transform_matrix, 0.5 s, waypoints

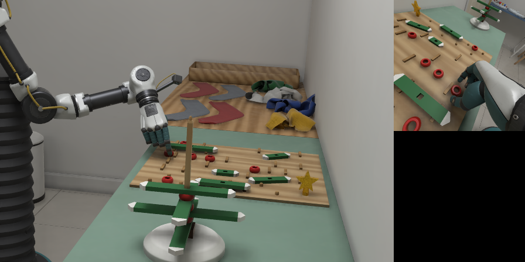R 516 -372 31, 32 -9 -94, -28 -96 0, 24, tips 15 20 124, 15 74 125, 6 44 74, -10 41 66, -21 39 60. Base. Camera -10 -1801 513, 38 89 -27, 92 -38 5
matrix: 0.905 -0.277 0.324 0.516 -0.260 -0.961 -0.095 -0.372 0.338 0.001 -0.941 0.031; gripper: 0.024; thumb: 0.015 0.020 0.124; index: 0.015 0.074 0.125; middle: 0.006 0.044 0.074; ring: -0.010 0.041 0.066; little: -0.021 0.039 0.060
base: 0.000 0.000 0.000

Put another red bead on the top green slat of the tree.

matrix: 0.903 -0.271 0.333 0.516 -0.254 -0.963 -0.095 -0.372 0.346 0.001 -0.938 0.023; gripper: 0.019; thumb: 0.015 0.025 0.124; index: 0.015 0.069 0.125; middle: 0.006 0.044 0.075; ring: -0.010 0.041 0.065; little: -0.022 0.039 0.059
